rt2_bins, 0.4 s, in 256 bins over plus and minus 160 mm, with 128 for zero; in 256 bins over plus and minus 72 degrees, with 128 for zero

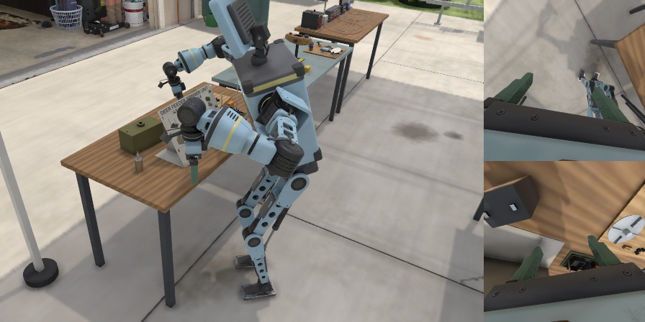R 371 -538 131, -30 1 -95, -3 -100 -1, 84. L 380 476 382, 0 0 -100, 0 -100 0, 110. Base. Camera 443 1548 1134, -17 -81 -55, -98 17 5

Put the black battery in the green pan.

0 177 172 132 128 128 128 61 128 128 128 128 128 128 0 128 128 128
